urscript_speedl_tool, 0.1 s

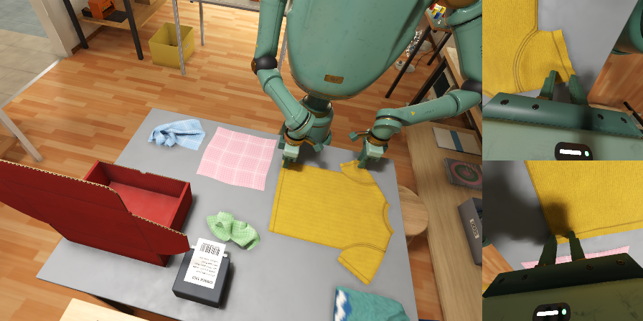R 216 764 601, -1 100 -1, -24 -1 -97, 24. L 503 762 614, 0 100 -1, 23 1 97, 26. Base. Camera 784, 5 79 62, 100 -6 0

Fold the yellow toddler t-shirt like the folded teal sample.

speedl(in_tool([0.000, 0.000, 0.026, 0.00, 0.00, 0.00]), a=5) # right
rq_move(200) # right
speedl(in_tool([0.001, 0.002, 0.028, 0.00, 0.00, 0.00]), a=5) # left
rq_move(194) # left
set_base([0.000, 0.000, 0.00])
